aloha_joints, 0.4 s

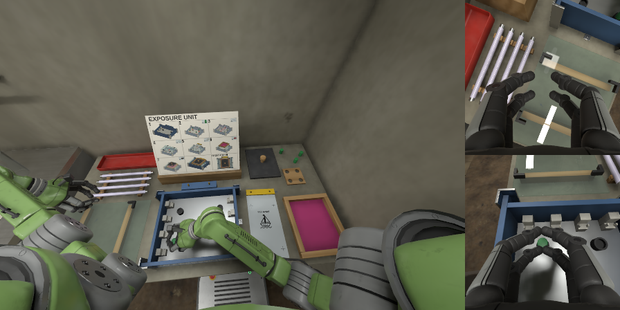R joints -54 -27 38 96 50 -84 78, 253 218 80, 0 70 -72, 100 0 0, 0, tips 18 -8 146, 18 5 146, -18 6 145, -18 -6 145. L joints 56 19 65 17 87 -153 36, 413 542 170, 15 -40 -91, -93 -36 0, 25, tips 18 21 146, 18 -20 146, -18 -20 146, -18 20 146. Torso joints 748. Base. Camera 107 -4 769, 63 -5 -78, -8 -100 0
[0.985, 0.330, 1.137, 0.302, 1.517, -2.673, 0.633, 0.20, 0.018, 0.021, 0.146, 0.018, -0.020, 0.146, -0.018, -0.020, 0.146, -0.018, 0.020, 0.146, -0.949, -0.467, 0.664, 1.669, 0.866, -1.461, 1.364, 0.00, 0.018, -0.008, 0.146, 0.018, 0.005, 0.146, -0.018, 0.006, 0.145, -0.018, -0.006, 0.145, 0.748, 0.000, 0.000, 0.000]

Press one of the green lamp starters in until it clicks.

[0.986, 0.326, 1.143, 0.302, 1.518, -2.674, 0.634, 0.20, 0.018, 0.021, 0.146, 0.018, -0.021, 0.146, -0.018, -0.021, 0.146, -0.018, 0.021, 0.146, -0.939, -0.486, 0.690, 1.692, 0.879, -1.500, 1.388, 0.13, 0.018, -0.016, 0.147, 0.018, 0.015, 0.147, -0.018, 0.016, 0.147, -0.018, -0.016, 0.147, 0.748, 0.000, 0.000, 0.000]
